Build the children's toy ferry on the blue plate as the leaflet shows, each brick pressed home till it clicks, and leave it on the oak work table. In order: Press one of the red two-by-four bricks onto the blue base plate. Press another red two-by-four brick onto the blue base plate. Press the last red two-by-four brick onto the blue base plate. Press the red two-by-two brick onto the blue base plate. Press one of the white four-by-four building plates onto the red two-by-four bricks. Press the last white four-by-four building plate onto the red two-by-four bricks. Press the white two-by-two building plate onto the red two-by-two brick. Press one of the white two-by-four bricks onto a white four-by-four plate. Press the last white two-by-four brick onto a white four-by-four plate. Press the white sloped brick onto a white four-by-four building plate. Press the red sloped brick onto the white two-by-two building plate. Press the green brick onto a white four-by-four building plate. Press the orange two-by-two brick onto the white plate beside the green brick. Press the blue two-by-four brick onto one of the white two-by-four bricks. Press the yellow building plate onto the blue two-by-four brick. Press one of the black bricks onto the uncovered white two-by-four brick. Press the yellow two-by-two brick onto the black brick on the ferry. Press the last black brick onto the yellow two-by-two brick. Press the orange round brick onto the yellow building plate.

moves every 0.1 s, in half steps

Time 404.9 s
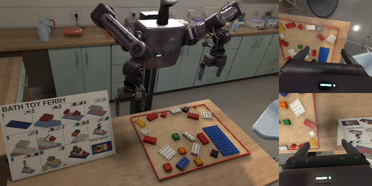C535 R499650426500600500408500460110e461563491 L599628481500600500592500539110e631557549

R500498504 L500500504
R500494504 L502496504
R500486502e506488496 L502486504e498490496
R502474502e508476493 L500474502e498476496
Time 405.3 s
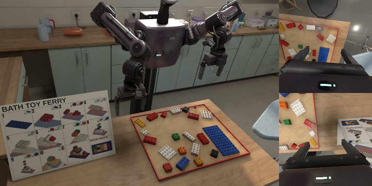C535 R499648426500600500408500460110e461562491 L599626481500600500592500540110e631556550

R502462504e506466496 L500464502e498464494
R500452504e506460498 L500454504e496460496
R500448504e508456497 L500448504e494458496
R500450504e508456497 L500450504e496458496
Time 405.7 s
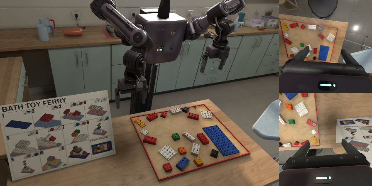C535 R499638426500600500408500460110e461553491 L599616481500600500592500540110e631547550

R500456504e508460495 L502458504e498460496
R502458502e508462495 L502460504e498462496
R502462502e508464493 L502462504e498464496
R500460504e506462496 L500460502e498462494
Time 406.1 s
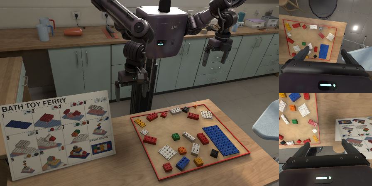C535 R499629426500600500408500460110e461544491 L599607481500600500592500540110e630538550

R500458504e506460496 L500460504e498462494
R500456504e506460496 L500458504e498460496
R500458504e508462493 L502460504e498460496
R502458504e508460495 L502458504e498460496
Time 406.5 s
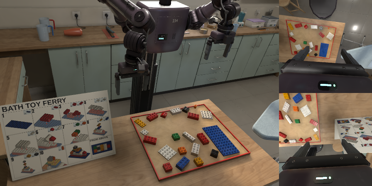C535 R499620426500600500408500460110e461535491 L599598481500600500592500540110e630529550

R502458504e508460495 L500458504e498462494
R500456504e506460496 L500458504e498462494
R500458504e506462496 L500460504e498462494
R500462502e508464493 L500462504e498462494
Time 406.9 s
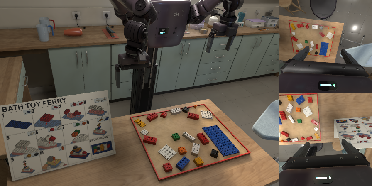C535 R499611426500600500408500460110e461526491 L599589481500600500592500540110e631520550

R500468504e505466492 L502470504e502466494
R502480504e505476492 L502482504e502476494
hold
hold
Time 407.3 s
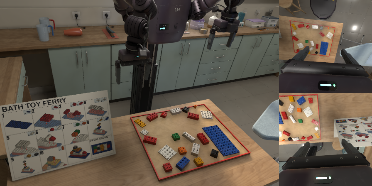C535 R499608426500600500408500460110e460520490 L599586481500600500592500539110e631515549

hold
hold
hold
R500496504 B500500499
B501499494
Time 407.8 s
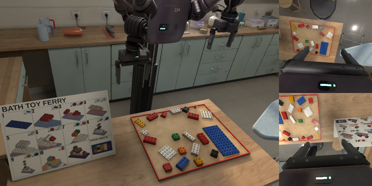C535 R499608426500600500408500460110e460521491 L599586481500600500592500539110e631515550

B502499485
B503498476
B503497467
B504496459
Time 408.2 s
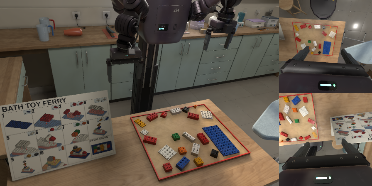C535 R489607428500600500406500467110e454520494 L592586476500600500594500533110e628515541

B505496450
B506495443
B507494437
B507494432
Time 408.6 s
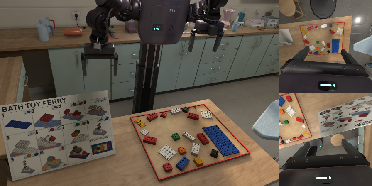C535 R462607434500600500401500483110e439520506 L572586464500600500599500516110e619515523

B507494428
B508493424
B509493422
B508493421
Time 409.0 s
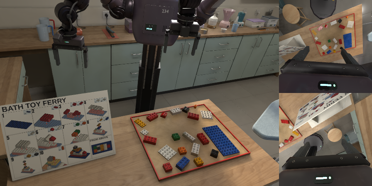C535 R433607448500600500400500503110e423520525 L547586455500600500600500496110e602515500

B508493420
B508493421
B508493423
B508493427
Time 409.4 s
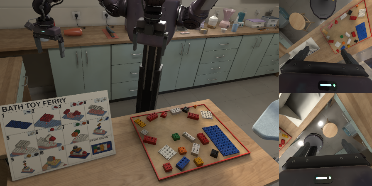C535 R402608472500600500404500528110e412520549 L514586451500600500596500472110e579515482

B508494431
B507494435
B506495441
B505495448
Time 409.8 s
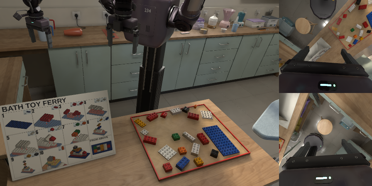C535 R380608497500600500412500547110e406520571 L486586454500600500588500453110e557515471

B505496456
B504497464
B503498472
B502499482
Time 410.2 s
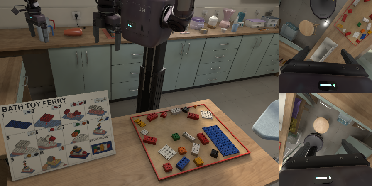C535 R370608517500600500419500559110e406520583 L468586459500600500581500441110e544515466

B501499491
hold
hold
hold
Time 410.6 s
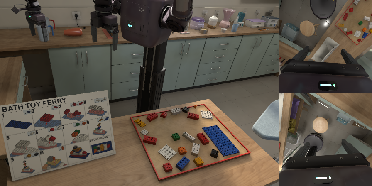C535 R369607519500600500420500560110e405520585 L466586460500600500580500440110e542515466

hold
hold
L504502500
L508508497500502500500
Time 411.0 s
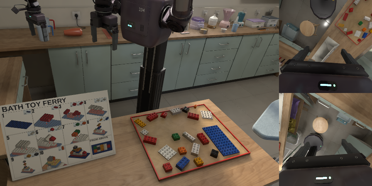C535 R369607519500600500420500560110e405520585 L466586460500600500580500440110e541515466

L514522495502504500500
L517538491504506500500e506530472
L523552488506508502500e511544459
L529566486506508502500e519554455
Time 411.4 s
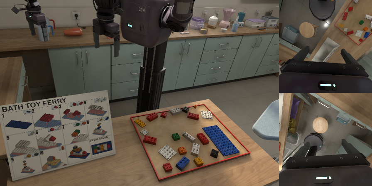C535 R369607519500600500420500560110e405520585 L469594458500600503577502436110e544521460

R504498500 L535578488506510502500e525562454
L542588491506512504500e531572454
L548594495506510504500e541580455
L554600498506510504500e547588459
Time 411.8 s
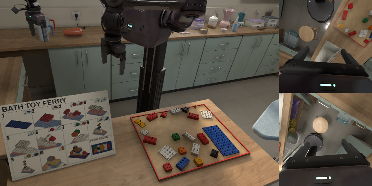C535 R369607519500600500420500560110e406521585 L477613455499600508572506431110e552536450

L560602502506510506500e556590468
L569602507504508506500e565590480
L575600511500506504500e569588489
L577594517498504504500e570580501
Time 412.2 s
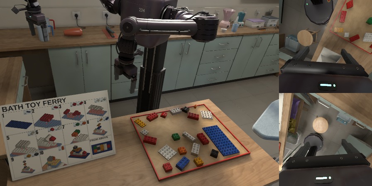C535 R369607519500600500420500560110e405521585 L490634456496599511567511427110e567556445

L582584521e575572511
Re497500488 L584574522496502500500e573564519
L584566522494500500500e572550527
L582556525494500498500e568538531
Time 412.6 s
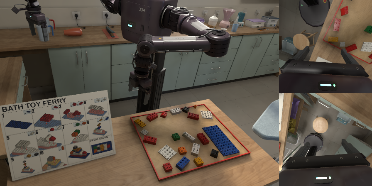C535 R369607519500600500420500560110e405521585 L510654461495600508566509426110e584570450

L576542523492500497500e556526530
L570534521492500495500e550520529
L561526520494500494500e542510525
L551518515494502496500e534504524
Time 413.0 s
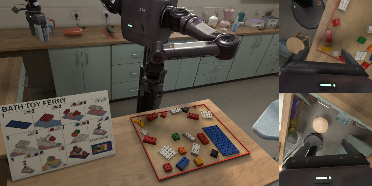C535 R369607519500600500420500560110e405521585 L525662465498600503566503425110e597574457

L539510511496502496500
L527506508498500498500
L512502505
L504500504
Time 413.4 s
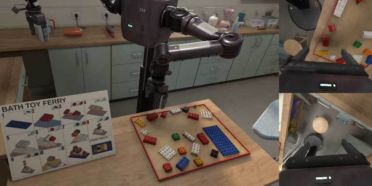C535 R369607519500600500420500560110e405521584 L531664467499600500566501425110e601574460

hold
hold
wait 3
L502498504
hold
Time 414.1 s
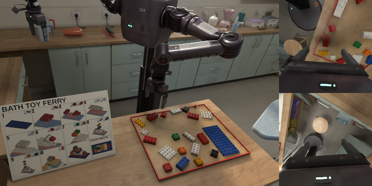C535 R369607519500600500420500560110e405521585 L531664467500600500566501425110e601574460

hold
hold
L499506478498490498460
L495516452498480498460
L493530426500468500460
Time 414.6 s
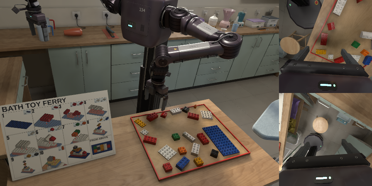C535 R369607519500600500420500560110e405521585 L531665462500600500571499430110e600574459

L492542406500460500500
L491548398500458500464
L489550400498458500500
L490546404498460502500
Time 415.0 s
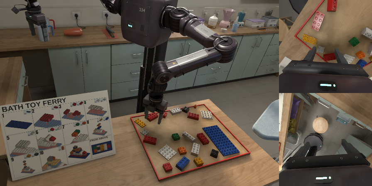C535 R369607519500600500420500560110e405521585 L528676440501600500590499456063e594578455

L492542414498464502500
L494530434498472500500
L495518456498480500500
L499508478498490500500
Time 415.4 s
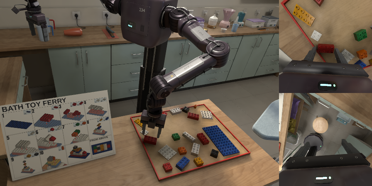C535 R369607519500600500420500560110e405521585 L527683425501600500597500475063e587582452

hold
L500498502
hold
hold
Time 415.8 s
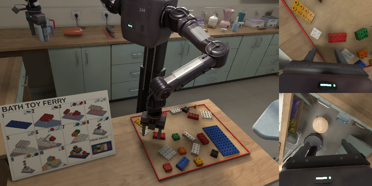C535 R369607519500600500420500560110e405521585 L527684423501600500597499478063e587582452

hold
hold
L515494511500496500500
L530492522500490500500
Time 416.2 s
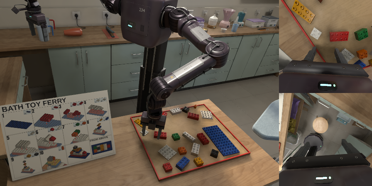C535 R369607519500600500420500560110e405521585 L528683424501600500598499479063e588582453

L548494535500486502500
L557498540500484502500
L548504535500486500500
L532506522500492500500
